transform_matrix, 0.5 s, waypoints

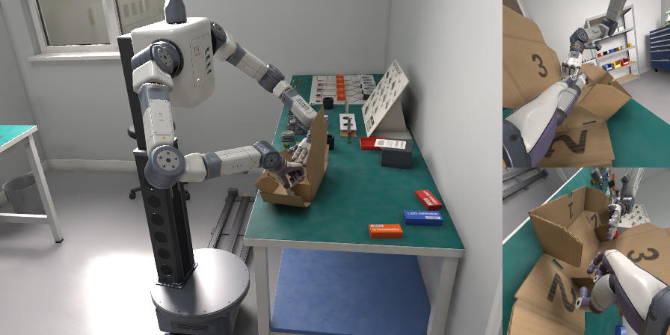R 480 -112 35, 42 -1 -91, 3 100 0, 18, tips 17 24 107, 17 70 108, 7 43 66, -10 40 61, -22 39 55. L 425 99 22, -33 -51 -79, -17 86 -48, 29, tips 55 -104 74, 27 -144 97, 4 -153 102, -18 -145 97, -40 -123 86. Base. Camera 769 -1354 764, -30 84 -44, 95 31 -6
right matrix: -0.905 0.025 0.425 0.480 0.024 1.000 -0.007 -0.112 -0.425 0.004 -0.905 0.035; gripper: 0.018; thumb: 0.017 0.024 0.107; index: 0.017 0.070 0.108; middle: 0.007 0.043 0.066; ring: -0.010 0.040 0.061; little: -0.022 0.039 0.055
left matrix: -0.927 -0.171 -0.333 0.425 0.024 0.862 -0.507 0.099 0.374 -0.478 -0.795 0.022; gripper: 0.029; thumb: 0.055 -0.104 0.074; index: 0.027 -0.144 0.097; middle: 0.004 -0.153 0.102; ring: -0.018 -0.145 0.097; little: -0.040 -0.123 0.086
base: 0.000 0.000 0.000

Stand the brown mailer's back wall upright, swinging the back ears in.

right matrix: -0.910 0.024 0.413 0.482 0.020 1.000 -0.014 -0.113 -0.413 -0.004 -0.911 0.045; gripper: 0.017; thumb: 0.017 0.025 0.106; index: 0.017 0.069 0.108; middle: 0.006 0.045 0.081; ring: -0.010 0.040 0.065; little: -0.021 0.039 0.059
left matrix: -0.915 -0.186 -0.358 0.424 0.022 0.863 -0.504 0.099 0.403 -0.469 -0.786 0.016; gripper: 0.030; index: 0.027 -0.143 0.097; little: -0.041 -0.122 0.086
